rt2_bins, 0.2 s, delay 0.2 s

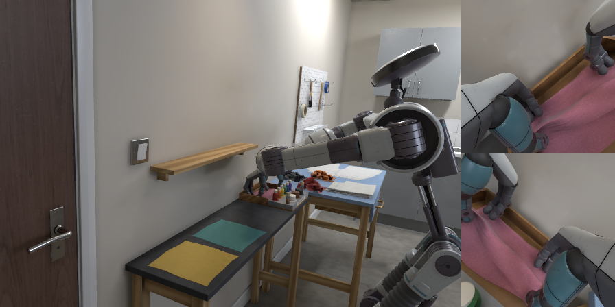R 736 -456 830, 0 1 -100, 99 17 0, 46, tips 22 25 153, 30 91 154, 6 91 155. L 768 -270 831, -7 2 -100, -98 18 7, 32, tips 21 -32 153, 29 -85 154, 6 -84 155. Base. Camera 51 1520 1437, 44 -88 -19, -89 -46 6

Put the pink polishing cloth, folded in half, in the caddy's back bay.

0 128 128 128 128 128 128 155 128 128 128 128 128 128 128 128 128 125 128 129 128 128 128 183 128 128 128 128 128 129 128 128 128 128 128 128
